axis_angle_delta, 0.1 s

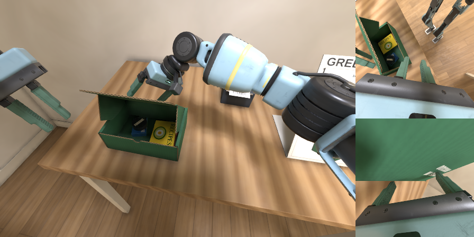R 588 110 973, -5 66 -75, -42 67 61, 105. L 401 252 1071, -11 -43 -89, -62 74 -28, 30. Base. Head 1 47. Camera 197 1 1298, 68 1 -74, 1 -100 0

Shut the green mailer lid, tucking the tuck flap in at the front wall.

right position: -0.1 0.0 -0.1; rotation: -0.61 -0.53 0.59 0.1
left position: -0.1 -5.0 1.2; rotation: -0.25 -0.25 -0.93 13.9; gripper: 3.7
base: 0.0 0.0 0.0
head: 0.1 0.1
